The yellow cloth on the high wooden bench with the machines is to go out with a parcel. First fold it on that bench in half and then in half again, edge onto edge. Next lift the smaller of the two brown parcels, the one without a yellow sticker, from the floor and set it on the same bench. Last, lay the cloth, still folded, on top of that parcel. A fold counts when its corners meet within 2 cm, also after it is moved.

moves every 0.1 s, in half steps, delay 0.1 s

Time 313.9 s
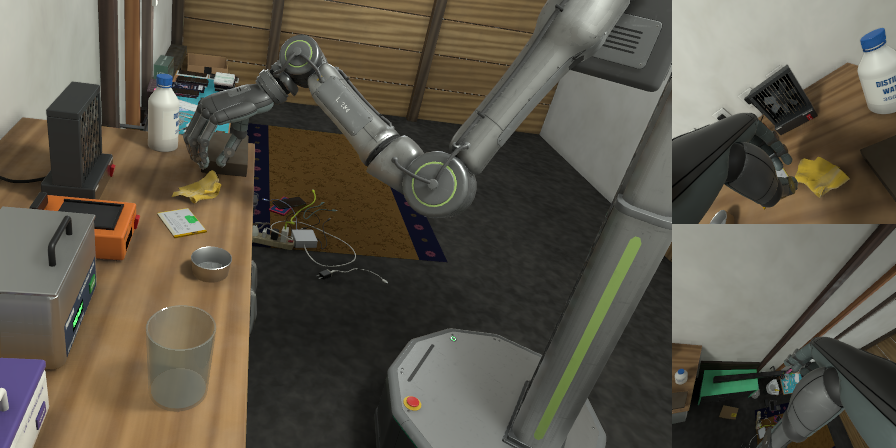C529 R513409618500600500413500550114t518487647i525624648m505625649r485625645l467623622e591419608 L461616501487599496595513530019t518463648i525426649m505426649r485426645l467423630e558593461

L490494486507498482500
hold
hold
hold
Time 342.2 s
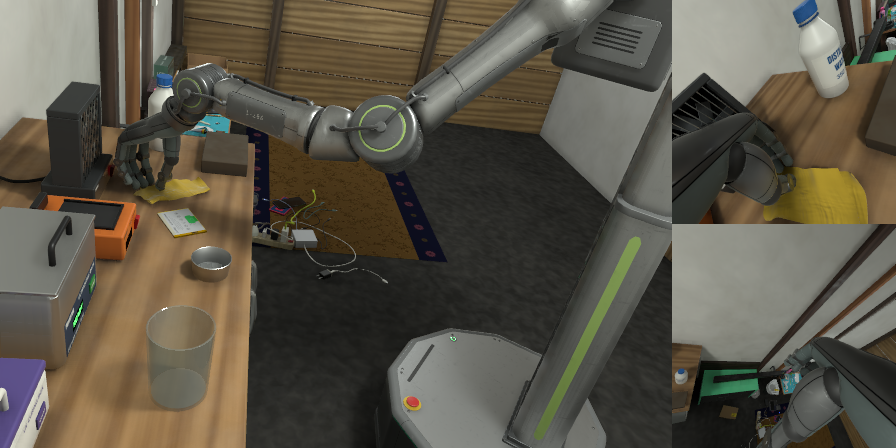C529 R513408618500600500413500550114t518487647i525624648m505625649r485625645l467623622e591419608 L434635506501600499591498460011t518459648i525430649m505430649r485428645l467426630e535576462

hold
Lm499498500
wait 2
Lt501502500i500498500m500498500r500499500l500499500
L506506500t501506501i500494501m500494501r500496500l500496500
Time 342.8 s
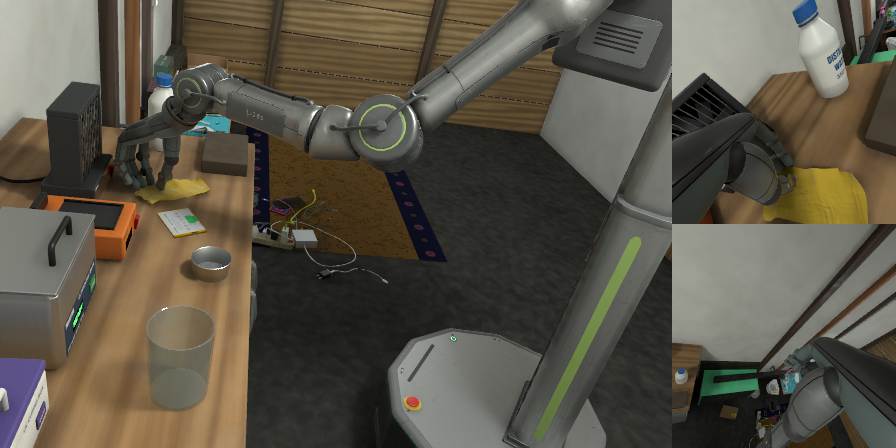C529 R513408618500600500413500550114t518487647i525624648m505625649r485625645l467623622e591419608 L434635506501600499591498460012t517459648i525430649m504429649r485428645l467426630e535576462

L508506500502500498500t501511501i501489501m500489501r500492500l500492500
L510504500t501516500i501485500m500485500r500490500l500490500
Lt501520500i501481500m501483500r500489500l500489500
L508506502500500500500t501521499i500480499m501482499r500489500l500489500
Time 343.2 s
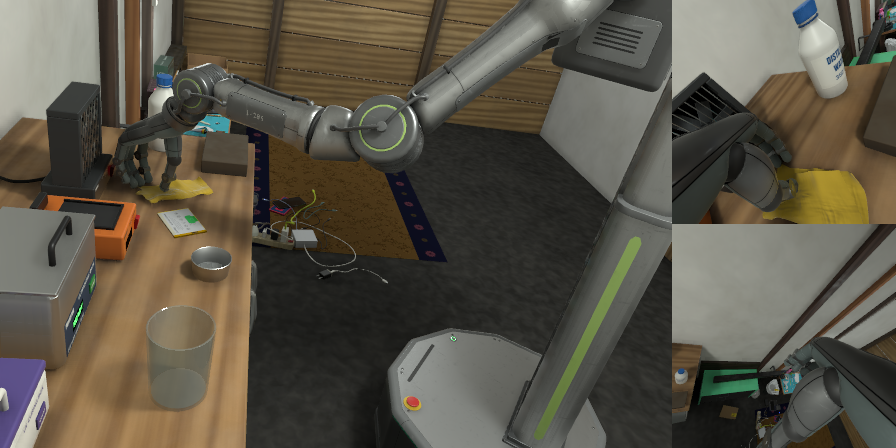C529 R513408618500600500413500550114t518487647i525624648m505625649r485625645l467623622e591419608 L434636506502600499591498459032t518469648i525420649m504418648r485419645l467417630e535576462

L508504502t500520499i499479499m501481499r500489500l500489499
L508504504t500508500i499483499m500485500
L506504502500502500500t499498501m500488500
L506504504t500484500i500507501m500502501r500501500l500501500
